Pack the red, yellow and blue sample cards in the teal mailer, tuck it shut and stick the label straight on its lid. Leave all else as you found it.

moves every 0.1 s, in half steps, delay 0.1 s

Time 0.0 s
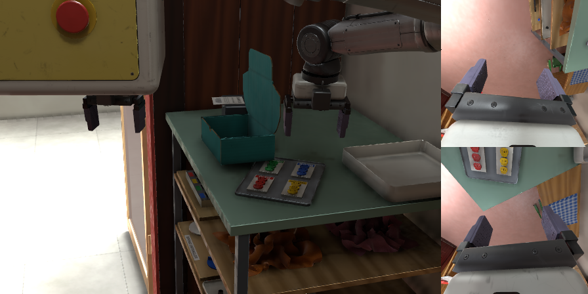C522 R547597514499600510600502498094e594528447 L446604536505600503598496479094e367561507

hold
B503500498
B509500492
B519500484
B529500475
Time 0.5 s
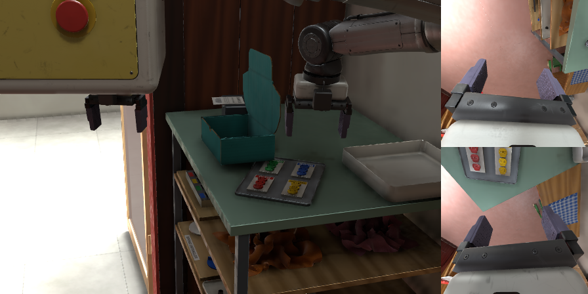C522 R549598515499600509600502496094e595528447 L449604539505600503597496477094e369561513

B538501468
B546502461
B553503456
B559506451
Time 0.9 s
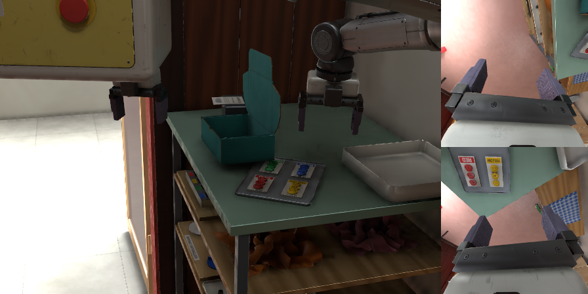C522 R558597522500600510599502485094e595528449 L461604558505600503594496466094e378561541

B563509448
B565511445
B566514444
B565517444
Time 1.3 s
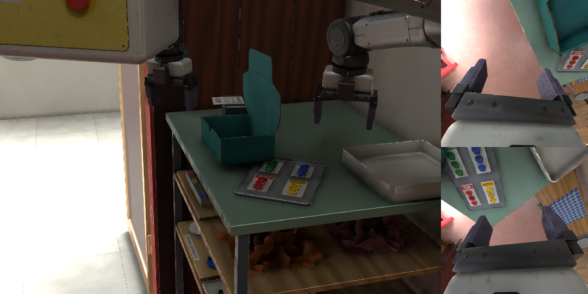C522 R567597531502600510595502469094e592528453 L477604583506600502587496451094e393561579

B563519446
B559521449
B553522452
B547521457
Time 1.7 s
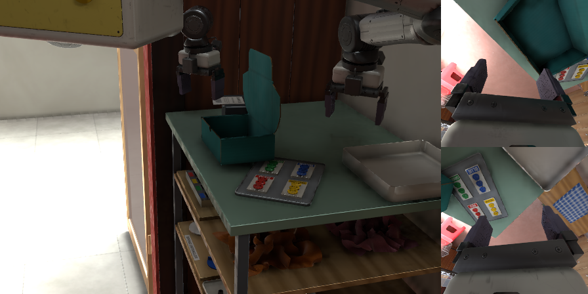C522 R573597539503600509589502454094e585528457 L492604604506600501578496438094e409561613

B539519463
B531517470
B523513477
B515508485
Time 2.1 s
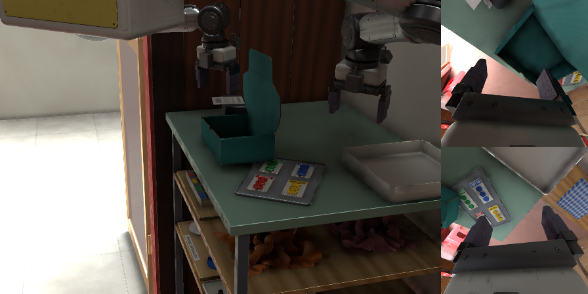C522 R575597543504600509584502446094e579528460 L501604615506600500572496431094e419561632

B507504493
hold
hold
hold
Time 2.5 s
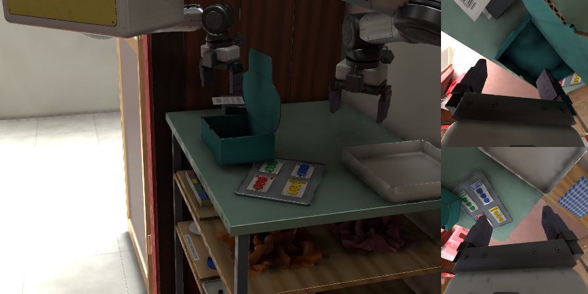C522 R575597542504600509583502445094e579528460 L502604615506600500571496430094e420561634

hold
hold
hold
hold
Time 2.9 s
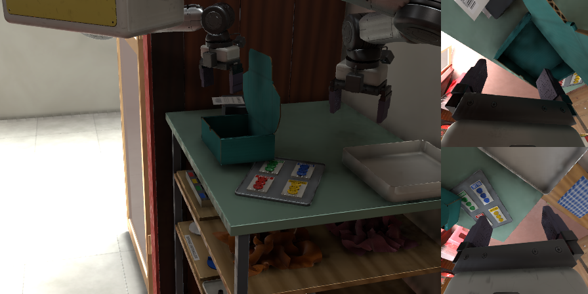C522 R575597543504600509583502445094e579528460 L502604616506600500571496430094e420561634

R487508499504498499460 L500496500503502490460
R469520498509494496460 L503490500507504475460
R439536495517490493460 L500482500511508455460
R414548494525488490460 L503476500516510437500
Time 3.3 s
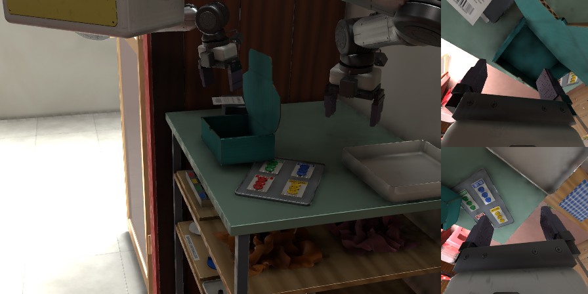C522 R569601542507598516586503448080e578528459 L503602616525597505567486427094e413562635

R397556491531486488460 L504470502517512425500
R391556490532484486467e452570461 L504464502518516420460
R391552490531484485500e430590455 L505462506520518419460
R390550491528486484500e412598450 L507462510523522419464
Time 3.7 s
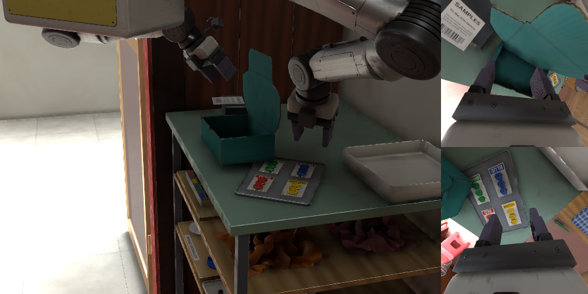C522 R546613540513591539591504459044e568543451 L504594617574566510543464417058e391568632

R395544492527488483500e403590452 L507466512530528426500
R405538492524488485500e400576454 L507470517538534433500
R429528495516492488500e421552466 L509476519545542443500
R456516497511496492500 L513482521549550452500
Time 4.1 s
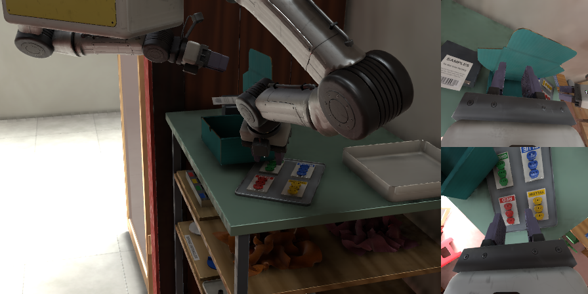C522 R525622538518582554594501467038e548559442 L505588619598521498503477403031e379571629

R481506501 L515490524554554465500
R498502501502498499500 L513498525557556476500
L514504527556560489500
L516510528557562500500
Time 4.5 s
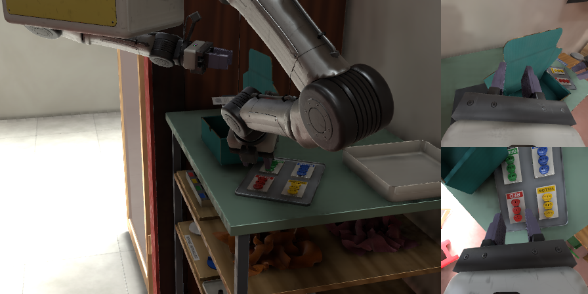C522 R523623538519580557595500469038e545560441 L508587625592510462461520410031e388556641

L516516533557562513500
L516524538555560524500
L517528544550556538500e624388524
L519532550544550550500
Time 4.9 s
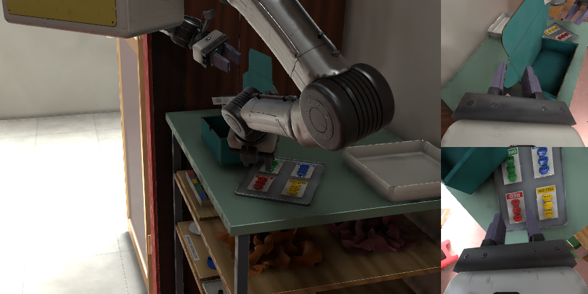C522 R523623538519580557595500469038e545560441 L511592633563544437423539450031e411533650

L520532555531540559500
L518532549519526563500
L515522534512514551500
L510514517505504534500
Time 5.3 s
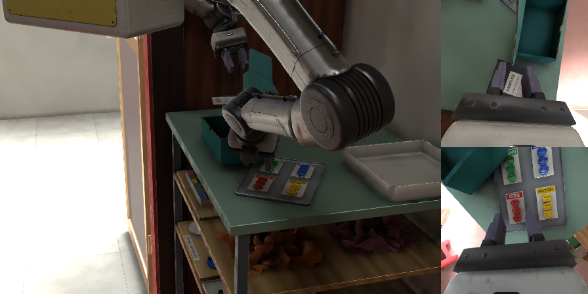C522 R523623538519580557595500469038e545560441 L515598644524574437404509474031e439525642

L504510505500500517500
L502506499
L502502499500500500500
hold
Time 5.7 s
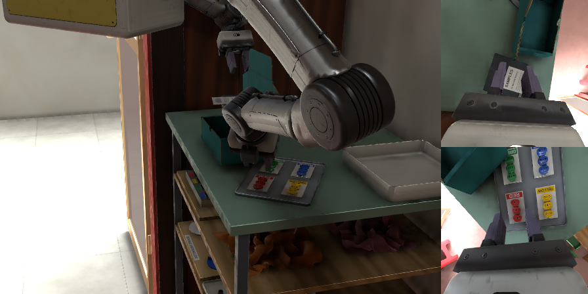C522 R523623538519580557595500469038e545560441 L516599645518576437403501474031e444526639

hold
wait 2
R501512509
R505524516
R507540530
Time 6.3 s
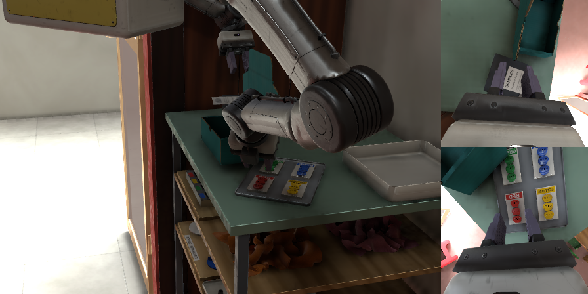C522 R523625540519580557595500469038e544562442 L516599645518576437403501474031e444526639

R510550535
R507548527
R503536515
R502520503 L499500498
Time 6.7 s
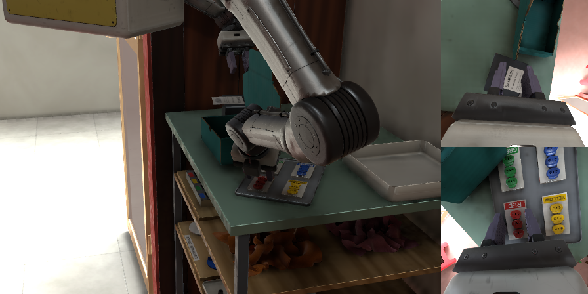C522 R525635546519580557595500469038e542569447 L516599645518576437403501474031e444526639

hold
hold
R500500500500502500473
hold
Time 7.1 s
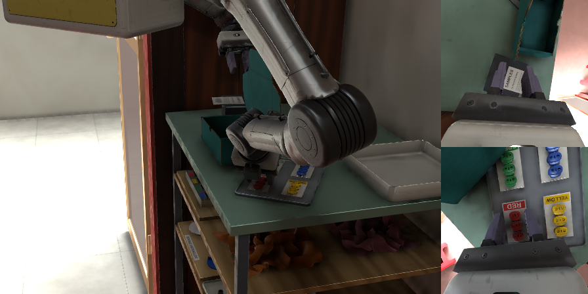C522 R525636546519580557595500468038e541570447 L516599645518576437403502474031e443526639

hold
R500500500
hold
hold
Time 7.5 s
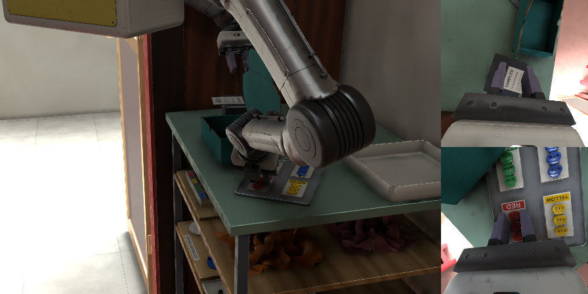C522 R525636546519580557595500468022e541570447 L516599645518576437403502474031e443526639

hold
hold
R500482500500498500500
R504460505500496500500
R510438525497490500500e540484518
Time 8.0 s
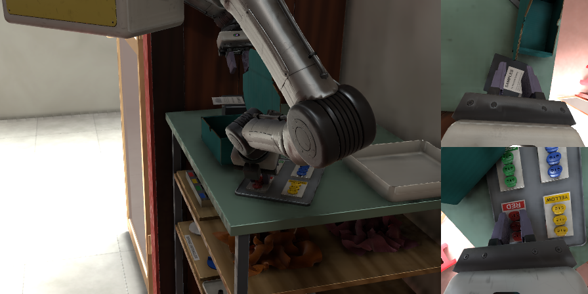C522 R525633546519580557595500469021e544568447 L515599645518576437403501474031e443526639

R510424547494482499500e554488540
R504418564494476499500e561494557
R500420567496476501500e556500566
R489424570494474502500e543512575
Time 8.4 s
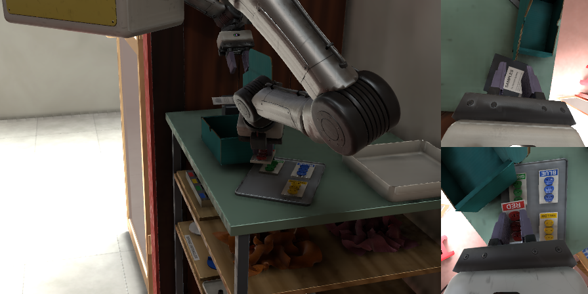C522 R526617556511582556598499482021e555567458 L516599645518576437403502474031e443526639

R478432575494472502500
R465448585496472501500
R456464589497472500500
R450492588498472501500
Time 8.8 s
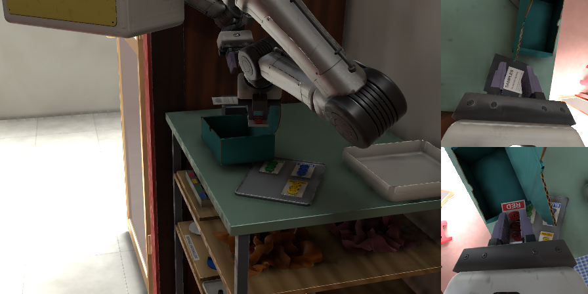C522 R521604573500584554600499503021e559574480 L516599645518576437403501474031e443526639

R452518587498474501500
R461542578498480501500e495518588
R470554567501484502500e508500576
R484546546501490502500e509496550
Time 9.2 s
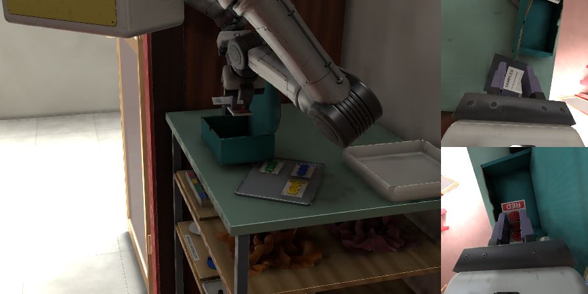C522 R511609591490585552598500520021e558579499 L515599645518576437403501474031e443526639

R492532526500494500500e506494532
R497518510e506494515
hold
hold
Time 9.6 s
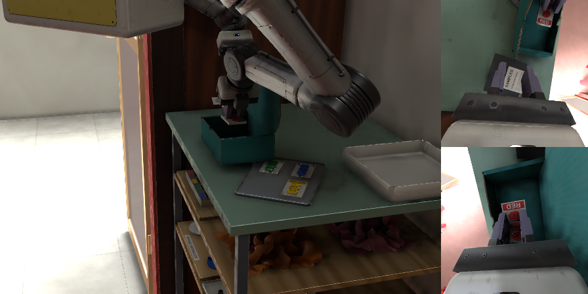C522 R509615597487585552597499524021e559578504 L516599645518576437403501474031e443526639

hold
R500500500
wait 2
R499506508
R496514518
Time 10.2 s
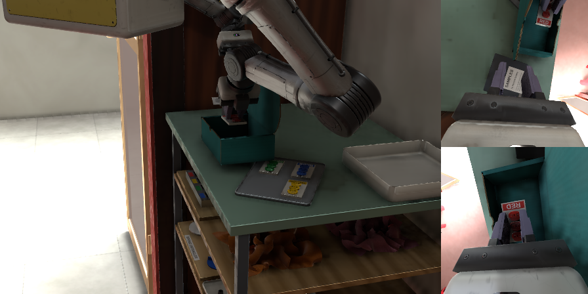C522 R509615597488585552597499524021e559578504 L516599645518576437403501474031e443526639

R493526535e498500534
R493536545e497498547
R493544545
R490548537e486506535
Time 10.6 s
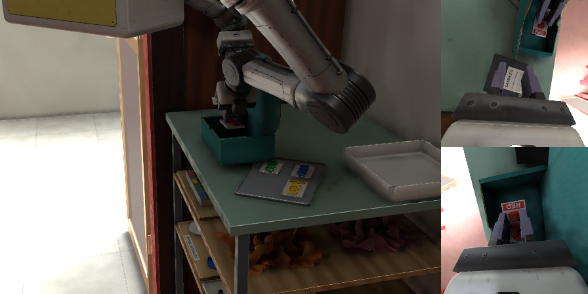C522 R508622605488585552597499524021e557579513 L516599645518576437403502474031e443526639

R491548529e493500535
R498544521e493502525
R499538513
R498530501500500500510
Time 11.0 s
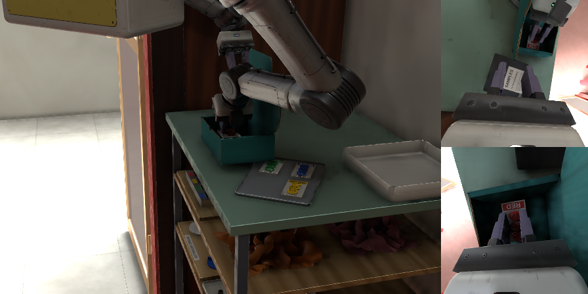C522 R507632611488585552597499524021e555580518 L516599645518576437403502474031e443526639

R499516498500500500509
hold
hold
hold
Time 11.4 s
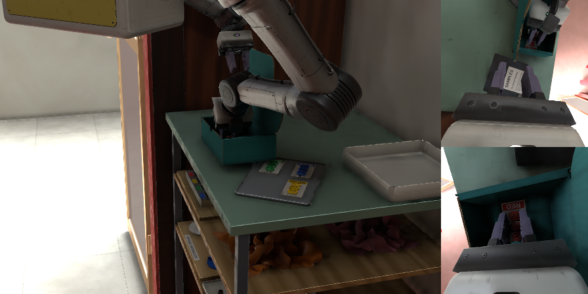C522 R507635611488585552597499524027e554581518 L516599645518576437403502474031e443526639

R499500498
hold
hold
hold
R500486500
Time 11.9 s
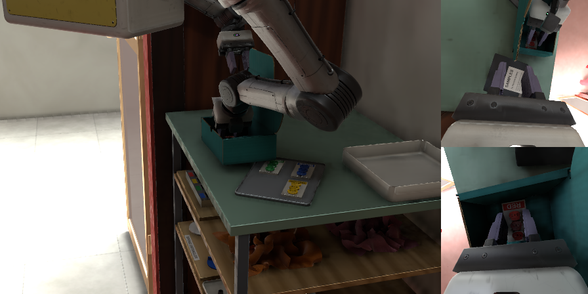C522 R507635611488585552597499524030e554581518 L516599645518576437403501474031e443526639

R500466500
R504438492
R505418476498502501507
R503424443496510501500
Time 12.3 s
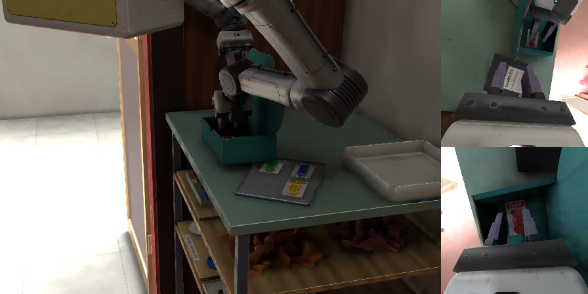C522 R507622608488585552597500524030e559577517 L516599645518576437403502474031e443526639

R500444408491520501500e517494438
R507466384487528502500e513496416
R517482374487530502500e515488405
R534492374490530500500
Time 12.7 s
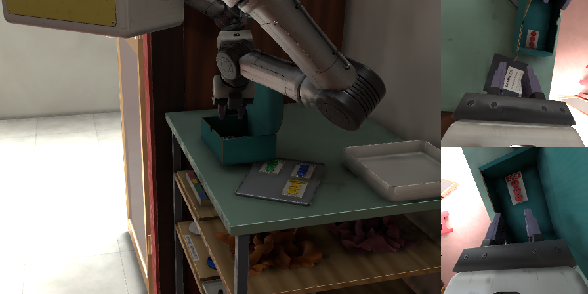C522 R509613585495588547600502506037e563575500 L516599645518576437403501474031e443526639

R548502376490528500500
R558512379490526500500
R565518386492524499500
R570524392494522499500
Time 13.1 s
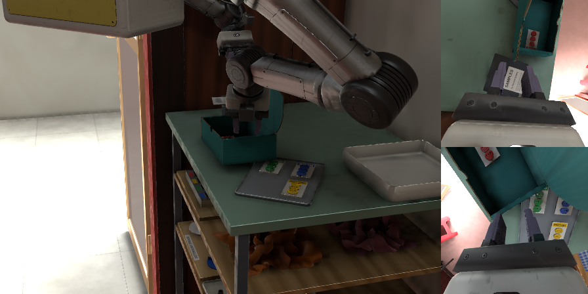C522 R521615559505591541599502486037e569562477 L516599645518576437403502474031e443526639

R575528396494520499500
R575532403494518499500
R572532413497516500500
R556526437497512500500
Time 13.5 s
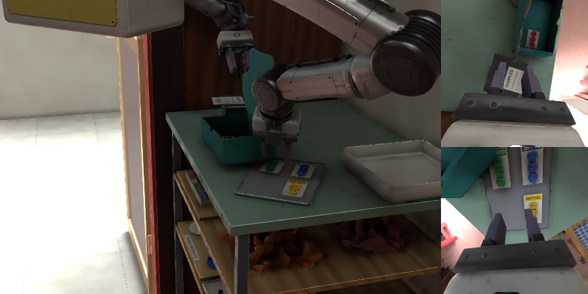C522 R537621538510592537596501472037e575542462 L516599645518576437403502474031e443526639

R534518462497508500500
R515508484
R504502495
hold
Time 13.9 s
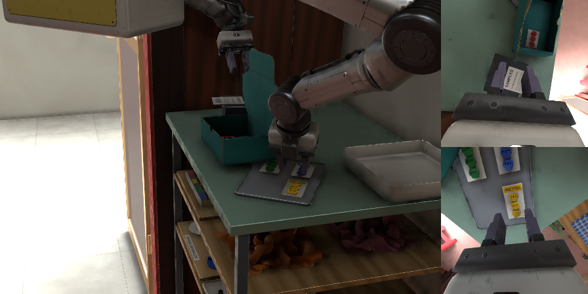C522 R542624533512593536595500468037e576537460 L516599645518576437403502474031e443526639

hold
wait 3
R501512509
R504524519
R507540530
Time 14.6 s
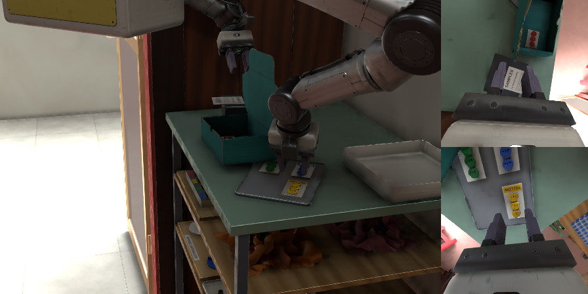C522 R542626534512593535595500468037e575540461 L516599645518576437403502474031e443526639

R509552533
R506548525
R505536514
R504520505
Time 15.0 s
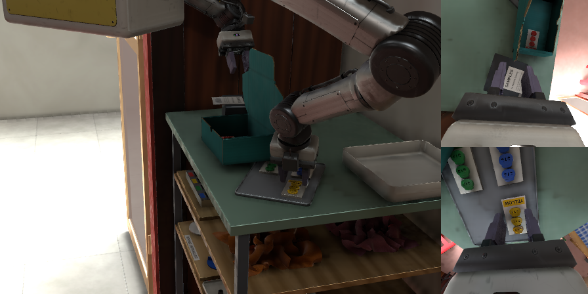C522 R543635540512593535595500468037e572549464 L516599645518576437403501474031e443526639

hold
R500500500
R499500498500500500474
hold
R500500500
hold
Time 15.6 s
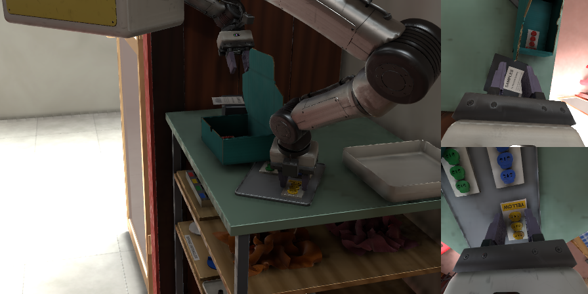C522 R544637540512593535595500469037e572549464 L516599645518576437403501474031e443526639

hold
hold
hold
hold
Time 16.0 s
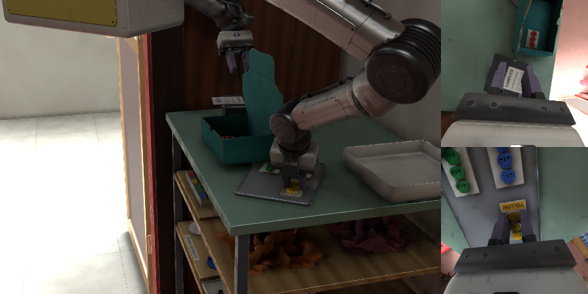C522 R544637540512593535595500469022e572549464 L516599645518576437403501474031e443526639

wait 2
R499484498
R494466502
R476448518499498498500
R454438536499494498500
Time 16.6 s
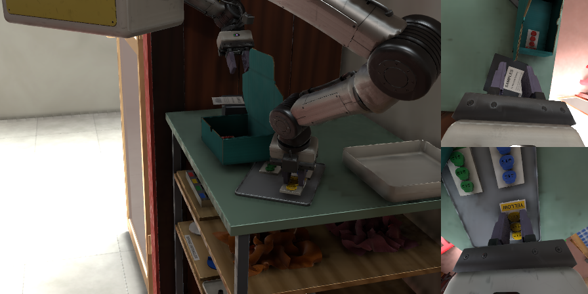C522 R543632540512593535595500469022e573548465 L516599645518576437403502474031e443526639

R443434547498490501500
R441436551498488501500
R443438554497486500500
R442442560496484501500
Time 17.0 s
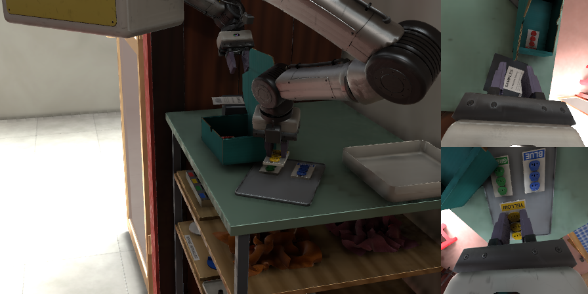C522 R530618551509593535597499476022e573555472 L516599645518576437403501474031e443526639

R444450568496480501500e484560573
R448460575494476499500
R454480583494470499500
R463500589496464501500
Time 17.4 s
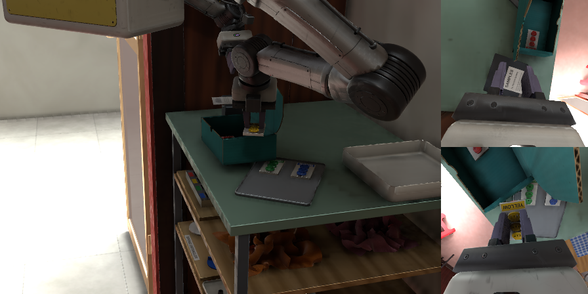C522 R519608566504595532600498492022e569567491 L516599645518576437403501474031e443526639

R474520586497464502500
R484532576497468502500
R490532554498478501500
R496522532500486500500
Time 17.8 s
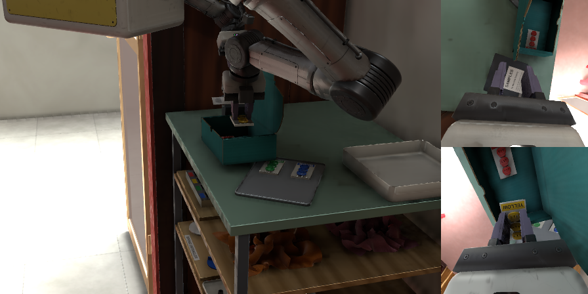C522 R513613584495596529598500518022e566571507 L516599645518576437403501474031e443526639

R499510513
hold
R500500500
hold
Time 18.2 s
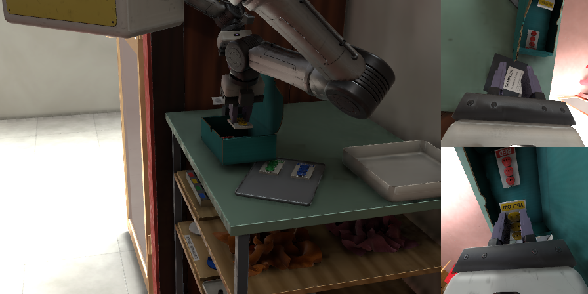C522 R513615586494595529598500522022e566571508 L516599645518576437403501474031e443526639

hold
R500500500
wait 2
R498510507
R498522514
R497542520
R498556521e477522509
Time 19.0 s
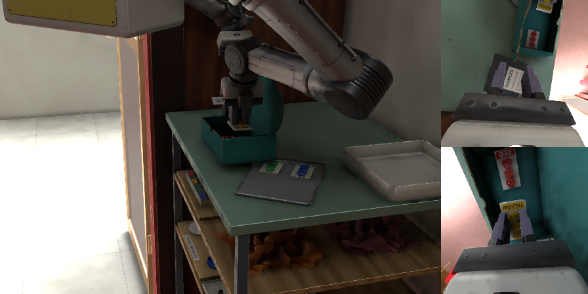C522 R513618588494595529598500522022e564573510 L516599645518576437403501474031e443526639

R498560514e477522502
R498558504e482518496
R500548500e486512495
R500534500500498500510e490508497
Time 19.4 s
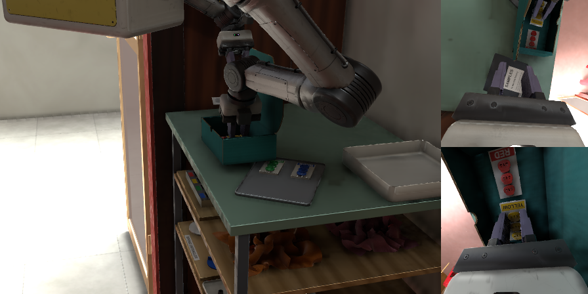C522 R512631591494596529598500522022e560577510 L516599645518576437403501474031e443526639

R500518500500498500508
hold
hold
hold
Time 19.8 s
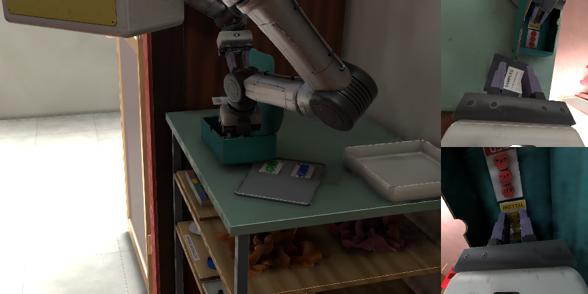C522 R512635591494595529597500522029e559577510 L516599645518576437403501474031e443526639

hold
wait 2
R500486500
R502470499
R504448495
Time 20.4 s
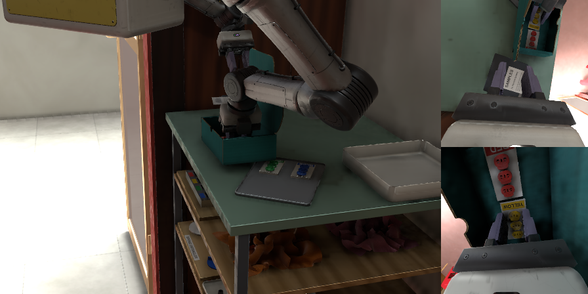C522 R512632591494595529597500522030e560576510 L516599645518576437403501474031e443526639

R505430484500502500508
R512428462502506499500
R522442435504512499500
R530464409509518499500
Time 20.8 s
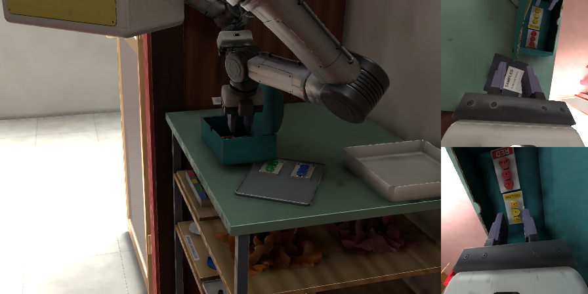C522 R514618585495595530598499519032e566570503 L516599645518576437403502474031e443526639

R537480394510526497500
R543490389513530498500e520450374
R552496398516532498500
R573510420519536499500
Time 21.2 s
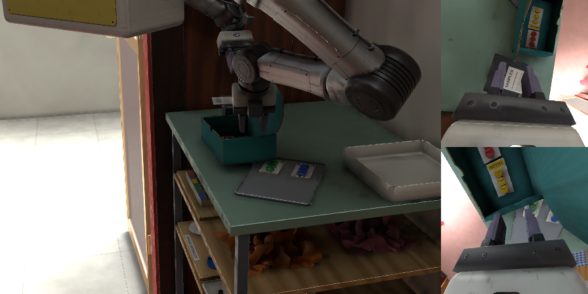C522 R523614563503592539600497499038e572559477 L516599645518576437403502474031e443526639

R591522448520536500500
R595534485518530501500
R590540511516524501500
R564532520510516500500
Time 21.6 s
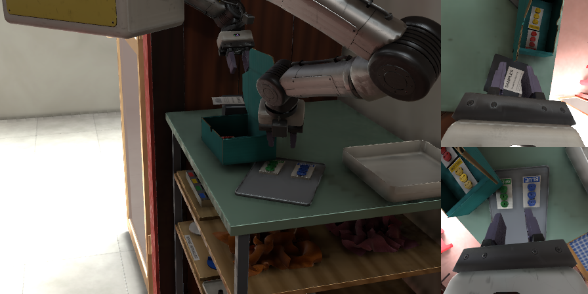C522 R542619554514586550597499475038e574548466 L516599645518576437403502474031e443526639

R539520513504508499500
R518508507502504499500
hold
hold
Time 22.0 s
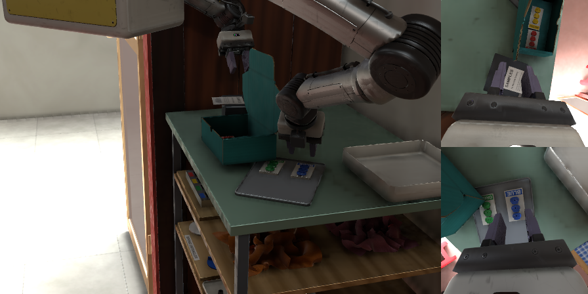C522 R550623557517584552595500469038e574549467 L516599645518576437403502474031e443526639

hold
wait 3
R503512508
R506524518
R507540530
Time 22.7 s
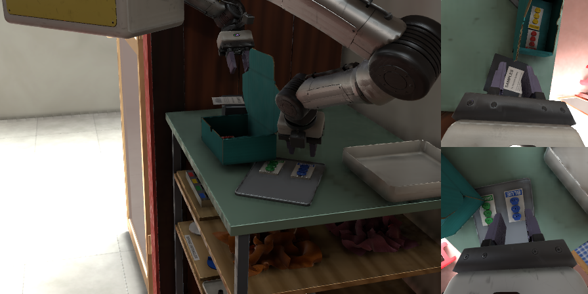C522 R550625558517584551595499469038e573551468 L516599645518576437403501474031e443526639

R509550536
R508548529
R506538515
R502520506
